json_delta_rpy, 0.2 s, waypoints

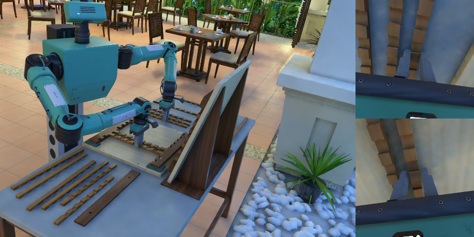R 467 48 37, 0 0 -100, 27 -96 0, 26. L 316 409 15, 0 0 -100, 27 -96 0, 17. Base. Camera 1467 -943 863, -56 71 -43, 74 66 13

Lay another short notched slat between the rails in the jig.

{"right": {"position": {"x": 0.1, "y": 0.4, "z": 3.1}, "grip": 0.29}, "left": {"position": {"x": 0.0, "y": 0.3, "z": 0.9}, "rotation": {"roll": 0.0, "pitch": -0.1, "yaw": 0.0}, "grip": 0.08}}
